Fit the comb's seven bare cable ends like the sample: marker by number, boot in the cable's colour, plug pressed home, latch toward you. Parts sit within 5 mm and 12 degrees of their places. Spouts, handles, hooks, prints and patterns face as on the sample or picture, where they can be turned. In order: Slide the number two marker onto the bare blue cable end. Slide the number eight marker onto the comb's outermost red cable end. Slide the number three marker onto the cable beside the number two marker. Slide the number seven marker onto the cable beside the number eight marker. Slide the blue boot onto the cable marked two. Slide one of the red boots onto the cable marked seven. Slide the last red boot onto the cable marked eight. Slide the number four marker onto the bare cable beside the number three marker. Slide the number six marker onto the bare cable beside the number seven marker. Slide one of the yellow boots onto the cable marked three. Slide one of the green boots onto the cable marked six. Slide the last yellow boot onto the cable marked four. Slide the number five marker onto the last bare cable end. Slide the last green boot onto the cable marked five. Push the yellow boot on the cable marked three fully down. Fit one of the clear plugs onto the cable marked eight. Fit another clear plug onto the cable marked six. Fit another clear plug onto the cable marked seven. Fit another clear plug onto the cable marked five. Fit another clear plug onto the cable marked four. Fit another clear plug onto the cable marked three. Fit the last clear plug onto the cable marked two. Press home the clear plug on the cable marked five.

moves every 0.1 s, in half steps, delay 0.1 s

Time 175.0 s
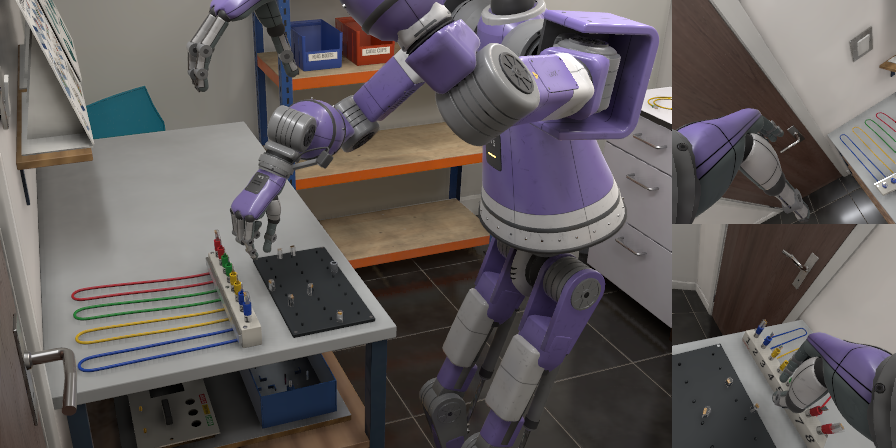C527 R465673564500600500429500430007t515531624i515562625m506544574r490541566e505644651 L471571492500600500594500535096t515512623i521394624m504394625r487393622e543574479

R543524460499564502500
R536522465499556502500
R529518474502542501500
R515510484503524500500
hold
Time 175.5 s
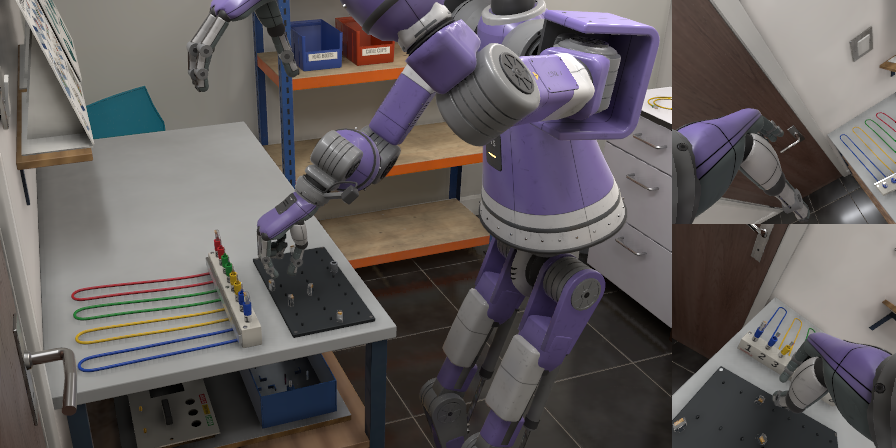C527 R474677556500600499405499470007t515531624i516562625m506543575r490541566e516654633 L471571492500600500594500535096t515512623i521394624m504394625r487393622e543574479

hold
hold
R504516501
R508534499
R508546499
